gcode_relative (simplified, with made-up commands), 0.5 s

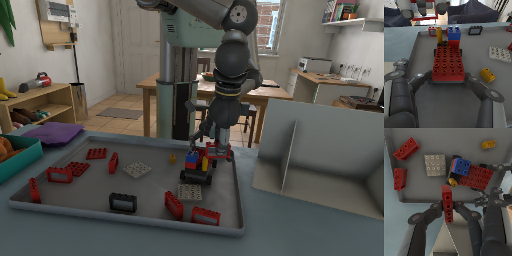R 582 -273 136, -11 6 -99, -87 48 12, 0, tips 0 -10 144, 23 87 141, 0 4 146, -23 81 144. L 450 -215 49, 60 -67 -43, -76 -64 -7, 58, tips 0 40 145, 23 -82 144, 0 -36 146, -23 -84 143. Base. Camera 984 -638 410, -76 52 -38, 54 84 6

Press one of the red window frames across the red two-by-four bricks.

T1 G91 G1 X-25.2 Y12.5 Z8.4 A0.2 B-0.4 C19.2 S0.0
T2 G91 G1 X0.0 Y0.0 Z0.0 A0.0 B0.0 C0.0 S43.5
